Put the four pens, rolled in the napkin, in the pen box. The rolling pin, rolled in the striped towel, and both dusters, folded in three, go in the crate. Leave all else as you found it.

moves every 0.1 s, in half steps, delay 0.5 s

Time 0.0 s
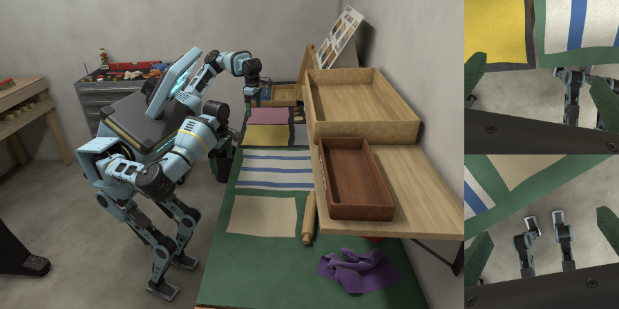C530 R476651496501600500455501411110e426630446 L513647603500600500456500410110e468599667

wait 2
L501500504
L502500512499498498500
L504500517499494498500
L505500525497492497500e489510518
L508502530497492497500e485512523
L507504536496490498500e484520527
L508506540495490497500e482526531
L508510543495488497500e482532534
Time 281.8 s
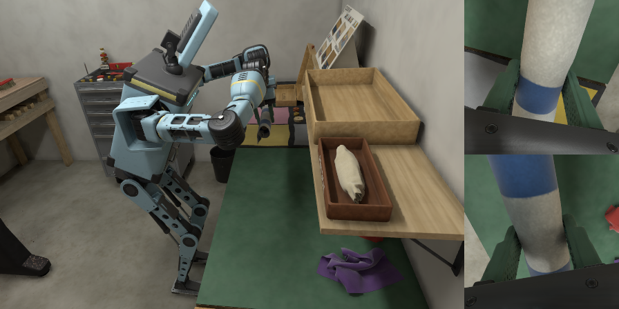C530 R521626533519598497597481484044e483598467 L527627571519598497403519516044e510596646

R502458499e480458507 L500460500e479460497
R502466499e479466510 L500468500e478468495
R502476499e476472512 L501478502501502502500e475472495
R502486499501500502500e478482511 L503488500e476482494
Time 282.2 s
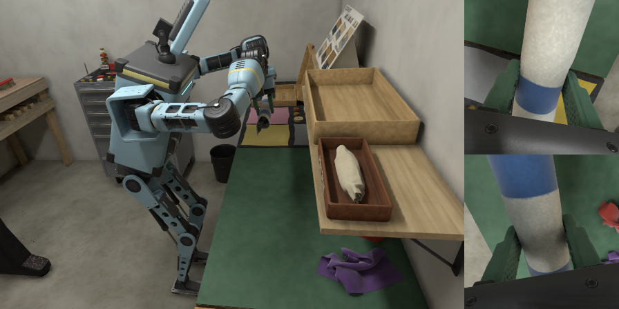C530 R520616533519598496597481484044e481589468 L527617571519598497403519516044e507587645

R503500497500500503500e489498509 L503502500501502504500e486500493
R503510497e500512506 L502512499e498514494
hold
R502494499500502500500
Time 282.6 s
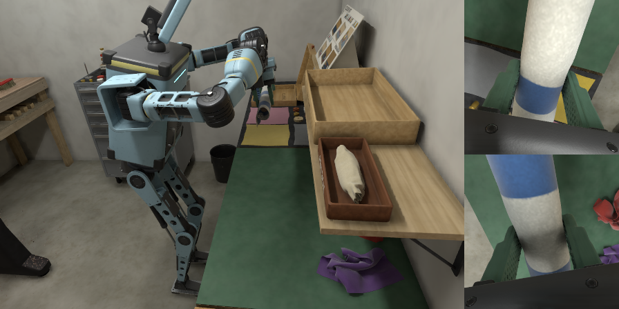C530 R520608533519598496597481484044e476581470 L527609572519598497403519516044e502579644

L498494501
hold
hold
hold
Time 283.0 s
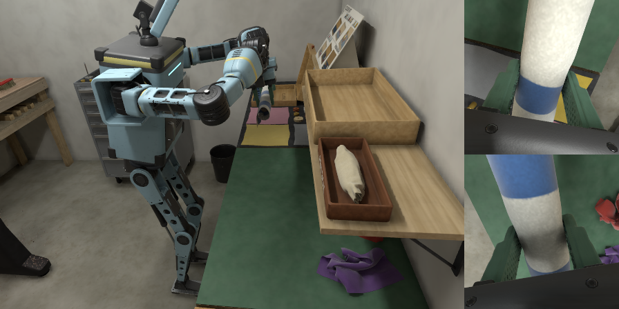C530 R521610532517599497597483484044e475581471 L528611571517599497403517516044e500580643

B502499500
B503498500
B505498500
B506498500
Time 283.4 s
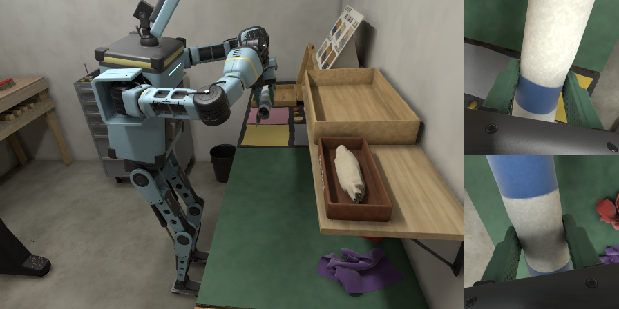C530 R521609533517599497597483484044e475581472 L527610571517598497403517516044e500580643

B507497500
B508497500
B509497500
B509496500
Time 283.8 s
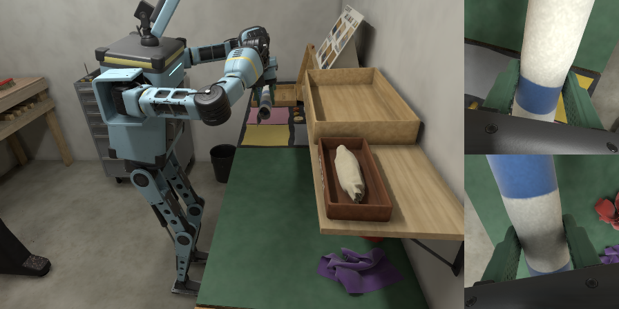C530 R522609532517599497597483484044e476581471 L529610571517598497403517516044e501580643

B509496500
B510496500
B509496500
B509496500
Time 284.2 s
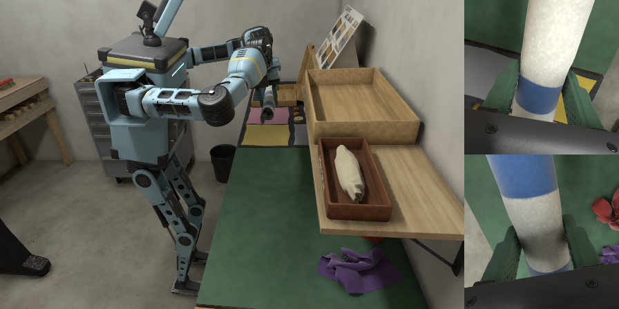C530 R525609530517599497597483484044e479581469 L532610569517598497403517516044e505580641

B508497500
B507497500
B505498500
B504498500
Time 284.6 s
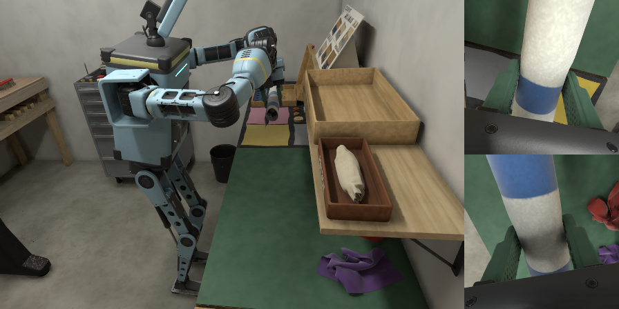C530 R529609528517599497597483484044e483581467 L536610567517598497403517516044e508580639

B503499500
hold
B501500500
B502499500
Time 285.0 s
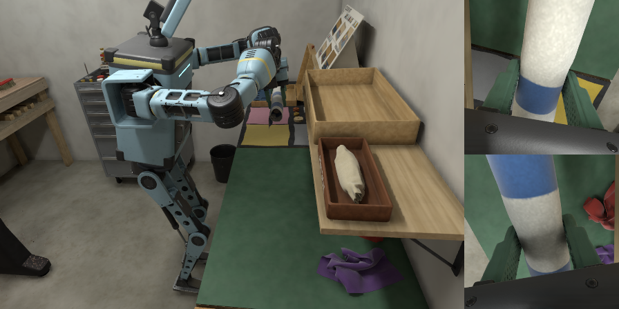C530 R532609526517599497597483484044e485581465 L538610565517598497403517516044e511580637

B504498500
B507497500
B508497500
B509497501
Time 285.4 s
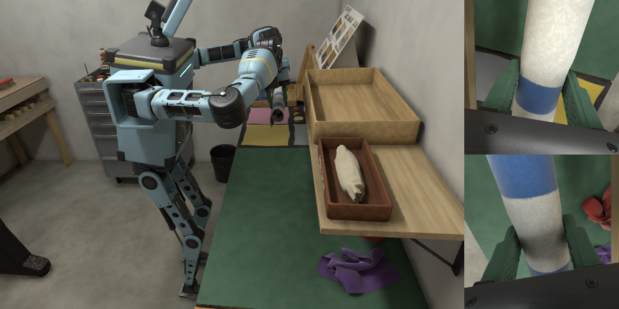C530 R533609526517599497597483484044e486581465 L539610565517598497403517516044e512580637

B509496501
B509496500
B508497500
B507497500
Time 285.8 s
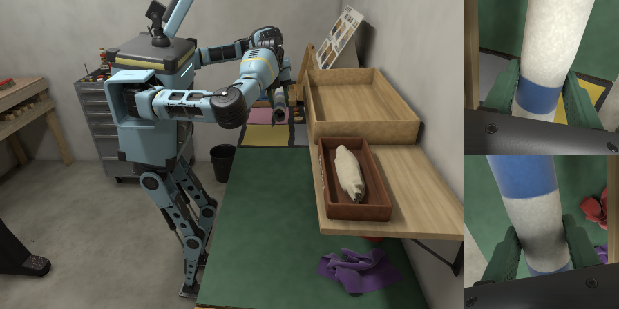C530 R535609524517599497597483484044e489581463 L541610563517598497403517516044e514580635

B505498500
B504498500
hold
hold
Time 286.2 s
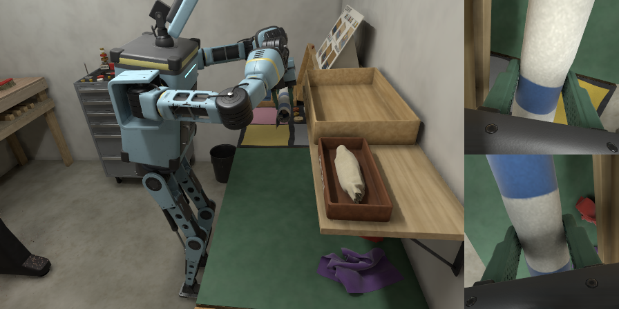C530 R538609522517599497597483484044e492581461 L545610561517598497403517516044e518580633

hold
hold
hold
hold
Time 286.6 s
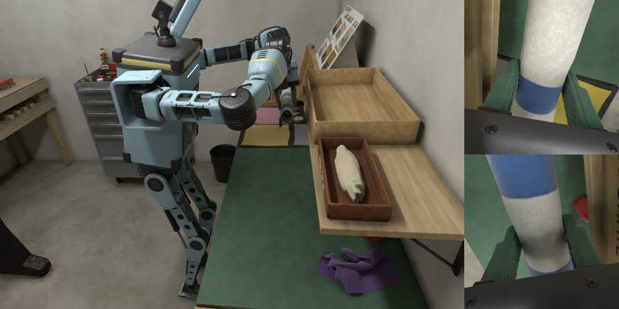C530 R540609521517599497597483484044e494581460 L547610560517598497403517516044e519580632

R502470499499500496500e497466497 L502470499499500496500e497466503
R504438499499500493500e492428497 L504440499499500493500e492428506
R507414499499502490500e485402497 L507414499499502490500e484402506
R512414498498502488500e484410503 L510414499499502490500e483412501
R517422496500502487500e484426506 L516422497498502488500e486438496
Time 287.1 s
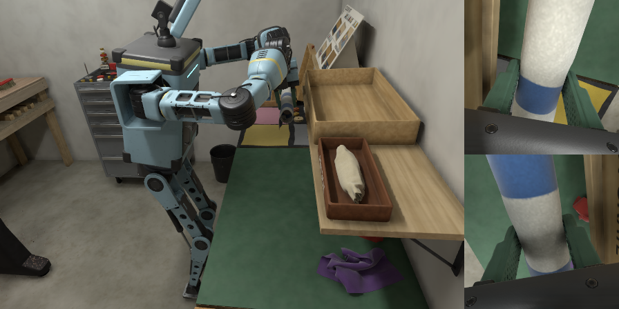C530 R540609522517599497597483484044e494581460 L547610560517598497403517516044e519580632

R522438495500502487500e484442506 L522440495497502487500
R535458491497500484500e490464506 L533460493497502484500
R548476488497500481500e498484507 L545478491497502481500
R565486484496502480500 L564490485497502481500
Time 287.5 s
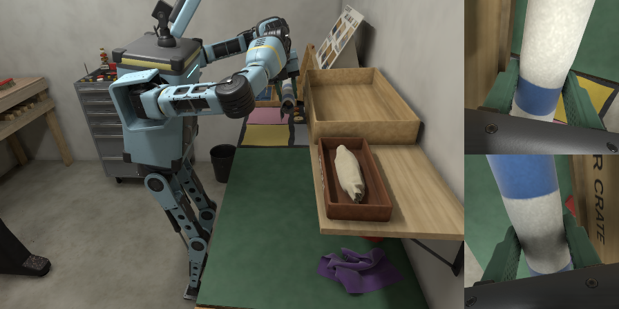C530 R541596521522597496596477484044e491564460 L548597560523597496404523516044e517563633

R582486480496502477500 L580488479497502479500
R594488478496502477500 L590490476496502477500
R598492477496502477500 L594494475496502477500
R596494476496500477500 L593496476496502477500
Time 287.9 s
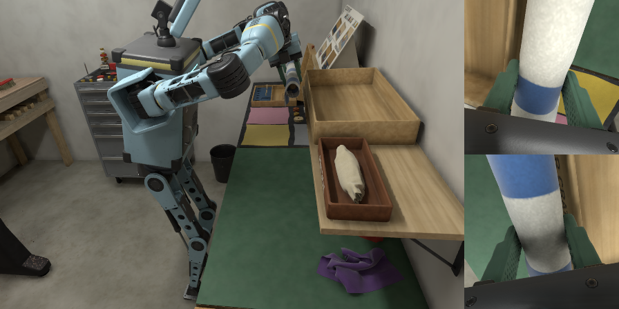C530 R548584520534594495593466485044e489556461 L555585559534594494407535515044e515557632

R590496479496500477500 L587500476497502479500
R582500480497502479500 L580504477497502479500
R577506482497502479500 L576510478497502479500
R574514482497502479500 L574518479496504480500
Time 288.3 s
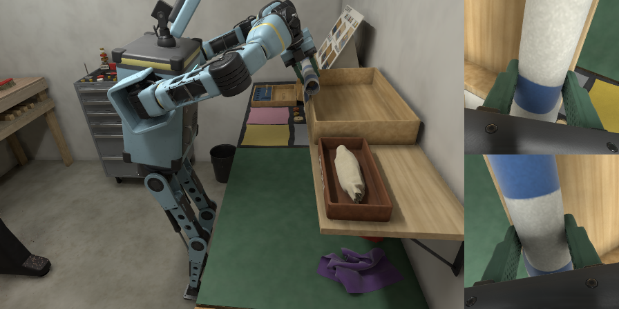C530 R565582516546588492587453485044e491557465 L571583555546588492413547514044e516558625

R571522482499500480500 L573526477497504481500
R571528482497500481500 L571530479497502481500
R565530484497500481500 L567534480497500481500
R558528488497500481500 L559534483497502481500
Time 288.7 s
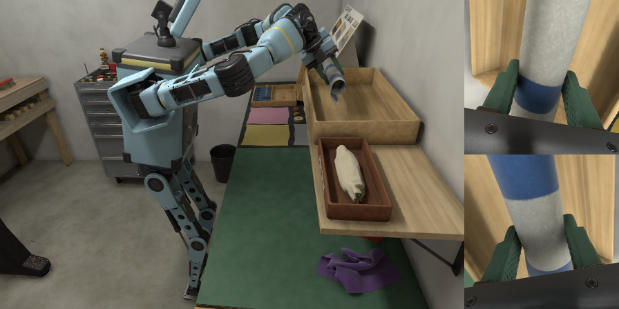C530 R584582512559580490579440487044e494560470 L589583551560580490421560512044e517561617

R552528490497500484500 L552532484497502484500
R546530492 L546534487498502488500
R539534493499500496500 L541536489
R533530496499500496500 L533534490
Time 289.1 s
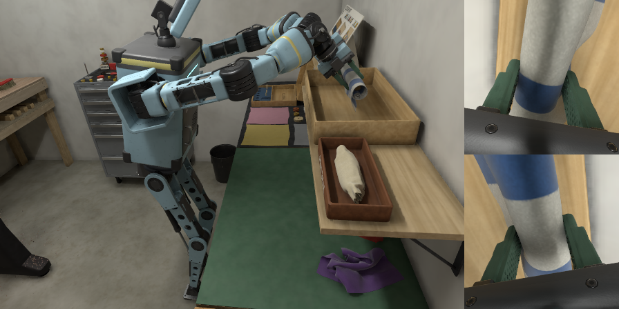C530 R599588508570571488570429488044e497566474 L605588547569571488430570511044e517566609

R523526496 L525528492500500497500
R512514498 L512516495
L502508496499500498500
L499502498
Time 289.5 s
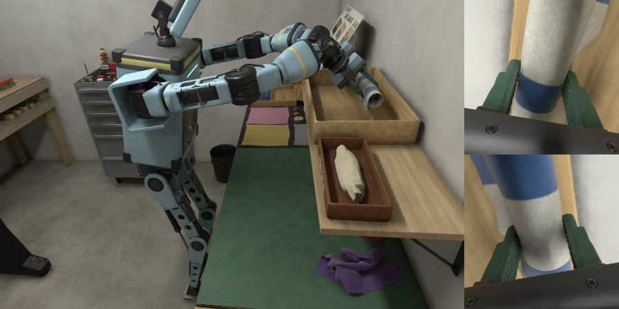C530 R610594505575564487563423489044e500572481 L616595545576564487437577511044e516572600

hold
R500500503
hold
hold
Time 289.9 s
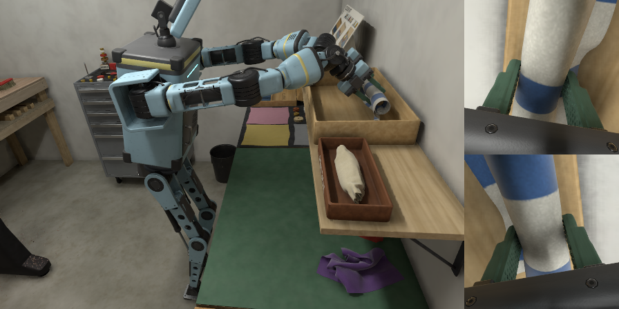C530 R614599504577563487562422489044e501574484 L620599544577563488438578511044e515574593

R497504503501500502500 L499504498500502503500
R495508504 L496510498
R494514502501500504500 L493514498501502504500
R493514504501498507500 L492516499501500504500
R488512505501498507500 L487514500501500507500
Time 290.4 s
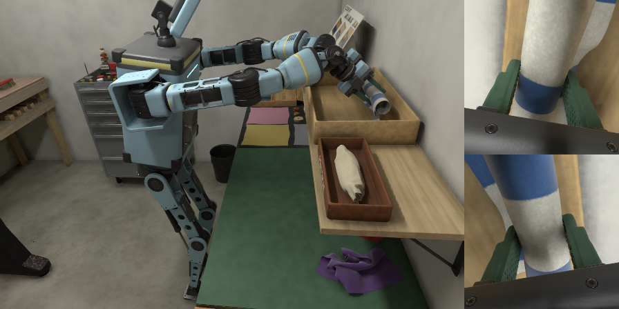C530 R614599504576563486562422489044e501574484 L620600544577563488438578510044e515574594

R484512506501500507500 L484512500502500509500
R483512504502500509500 L482512500502502509500
R481510506503498510500 L480512501501502510500
R482508507502498512500 L481510503501500510500
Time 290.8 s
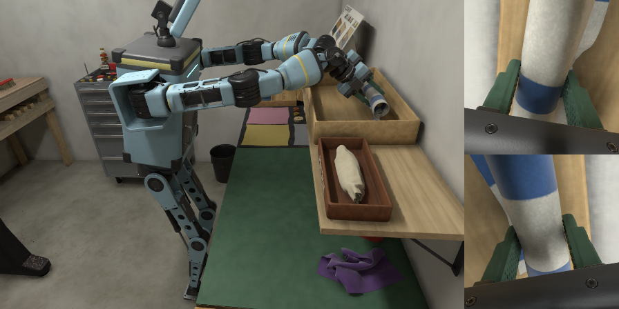C530 R613601504575565487564424489044e501575484 L620602544575565487436576511044e515575594

R485506505502500509500e500490500 L484508500502500509500
R493502504501500504500e499492498
L495500497500502503500
hold
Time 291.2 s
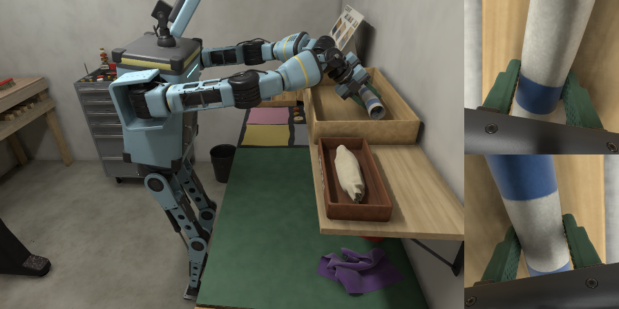C530 R610604505571569488568428488044e500575482 L616605545571569488432572512044e516575597

R500496503
hold
hold
R501502502501500502500 L500504497
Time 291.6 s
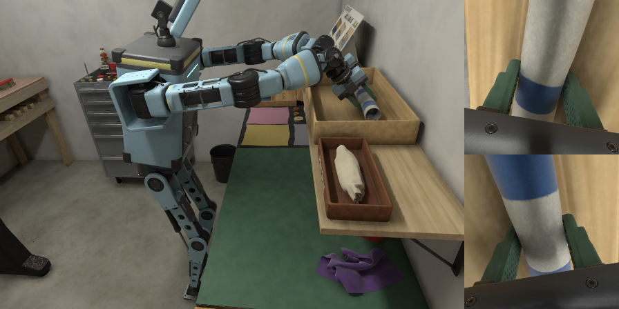C530 R608605505567573488572432487044e500574482 L614606545568573489428568512044e516575597

R501506502501500504500 L500508497500502503500
R503508503501500504500 L503510497501500504500
R503506500501500504500 L502508496501500504500
hold
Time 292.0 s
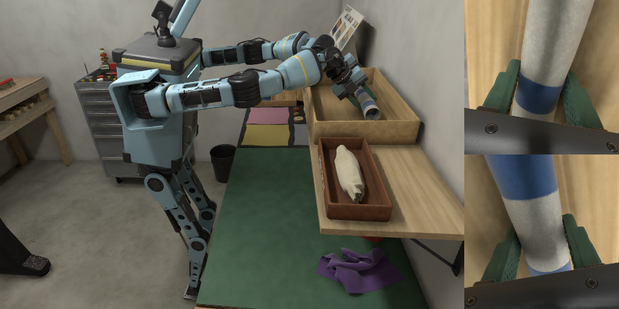C530 R608605506567573488572432487044e500574482 L614606545567573489428568512044e516575597

hold
L499500498500502500500
hold
hold
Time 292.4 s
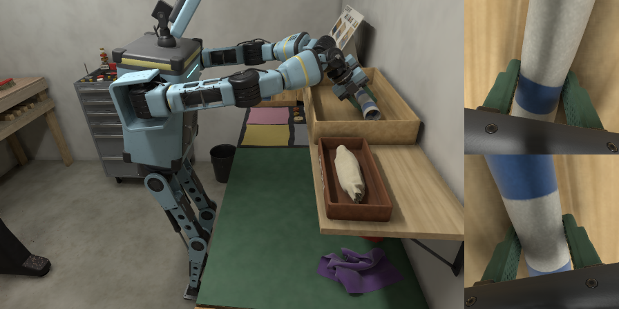C530 R608607505565575488574434487044e501575485 L615608545565575489426566512044e515575593

R501502502 L500502497
R501504502 L500504497
R501506502 L500506497
R503504500 L502506496
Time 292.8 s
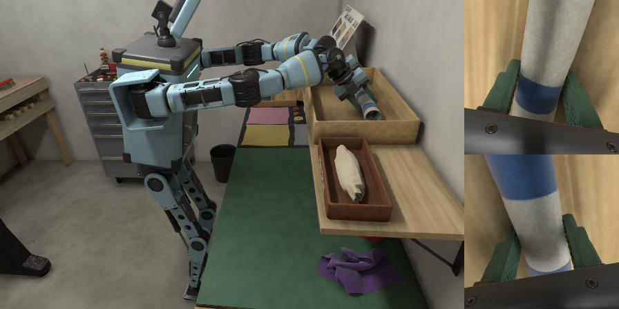C530 R608607506565576488574434487044e501575485 L615608545565575489426566512044e514575592

hold
hold
L500502497
hold
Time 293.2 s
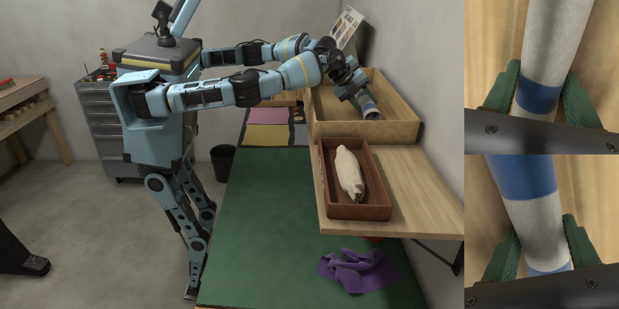C530 R609608505565576488574434487044e501575485 L615609545565575489426566512044e514575592

hold
R504498502500500497500 L500498497500502497500
R504494502499500496509 L502494496500502497509
R506490500500500494500 L503492497499502496500
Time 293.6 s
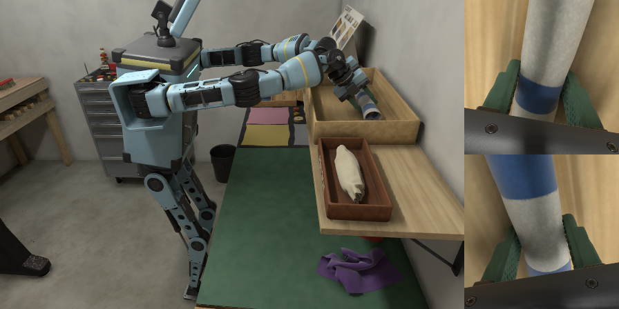C530 R609608505564576489575435487044e501575486 L615609545565575489426566512044e514575591

R504488499500500494520 L503488497500500494519
R502488499500500494500 L502492499500500494500
R502492499499500496500 L500494500499500496500
hold
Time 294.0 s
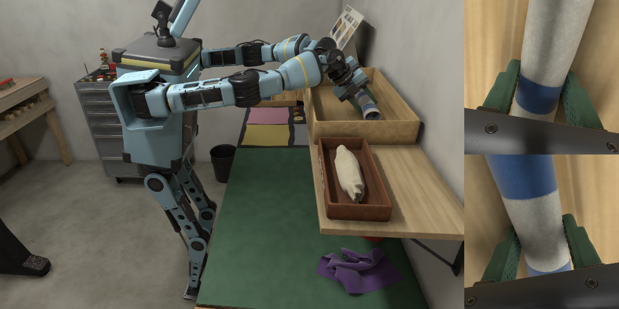C530 R609608506565575488574434488044e501575485 L615609545566575489426566512045e514576592

R500500500
R496496501 L497496500
R489490499 L490490501
R481482503 L483482504e510486539
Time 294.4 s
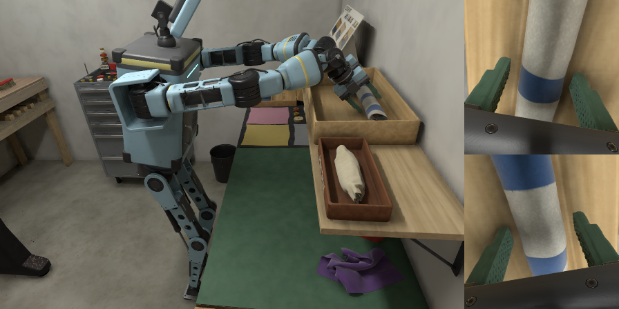C530 R609605506568572488571431488064e501575484 L615607544568572488429569512064e515576595

R477476504 L475478508e511482546
R471474506 L471474509
R468470506 L468470506
R464470504500500503500 L465468506500500503500
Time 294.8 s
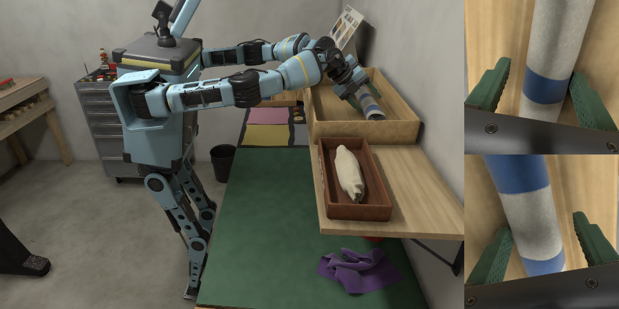C530 R609604506568572488571431488064e500574482 L615606544568572488429569512064e516575597

R461464507501500504500 L460462508501500504500
R455458509502500506500 L455458509502500506500
R452456509502500509500e486466480 L452458509501500507500
R460462508501500507500 L458464507501500507500
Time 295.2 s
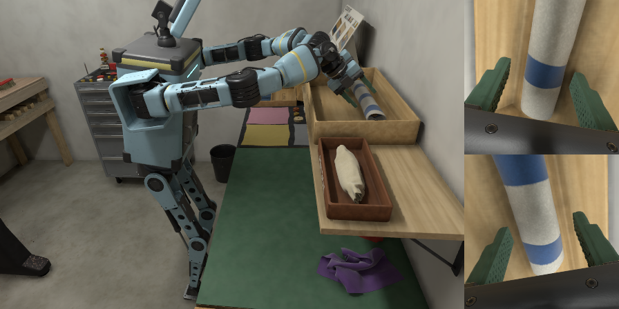C530 R603599507569572488571430488064e499571476 L609600546569572488429570512064e518572606

R468470506501500507500 L468472506501500507500
R484488503 L484486503
R496496501 L496496501501500502500
hold
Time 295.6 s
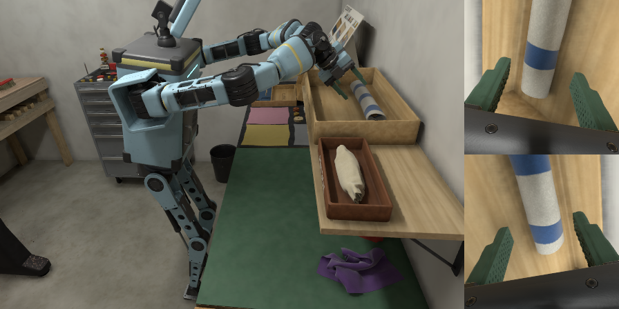C530 R593590508566575489574433487064e496566470 L599592547566574489427567512064e518567613

hold
R477492504504506502497 L480492507497494505497
R453488506508512506500 L456486514495490510494
R433486510511514509496 L435482519493486511500e497482537
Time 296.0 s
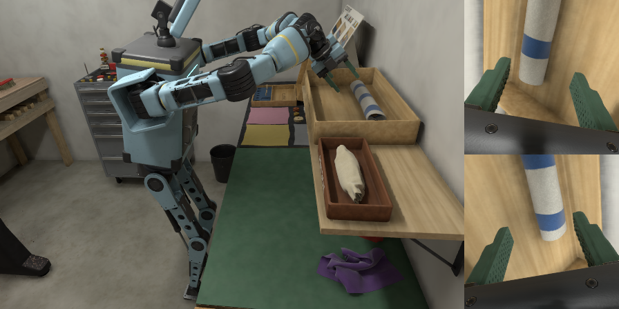C530 R589586509563577489576436487064e495563469 L595588548564576489425564513064e518564615

R424488512513514510494 L424486522492484512500e497484542
R417488513513516510500 L419488525490484513500e497488542
R412490514512518511497 L419486525492484515495e497490539
R412492514513518512500 L417488526490482516500e496490535
